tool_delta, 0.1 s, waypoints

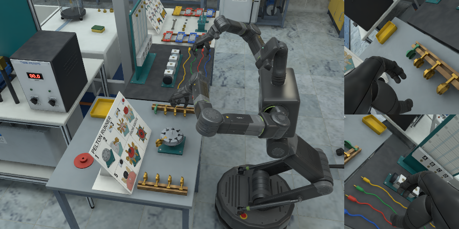R 153 953 1605, 0 100 0, -99 0 17, 42, tips 15 18 124, 24 75 125, 6 75 125, -10 41 66, -21 39 60. L 20 1083 1296, 0 100 -2, 94 -1 -34, 42, tips 15 -18 124, 24 -75 125, 6 -75 126, -10 -40 66, -22 -39 59. Base. Camera 1210, -1 66 75, 100 2 0

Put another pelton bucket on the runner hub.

R500500501500500500501t500499500i500500500m500500500r500500500l500500499 L559507534501501483501t500501500i500500500m500500500r500499500l501500500 B500499500
